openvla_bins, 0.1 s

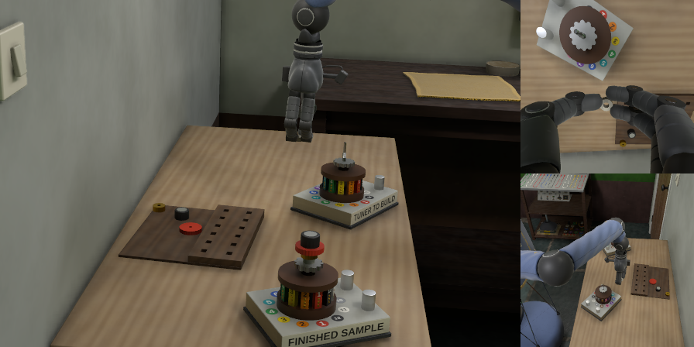R 88 -74 1847, -5 94 33, -22 31 -92, 7, tips 0 -18 159, 15 7 158, -15 15 161. Base. Camera 718, 4 -94 -33

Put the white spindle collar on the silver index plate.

147 124 131 128 127 128 0 128 128 128 128 127 128 128 127 128 128 128 128
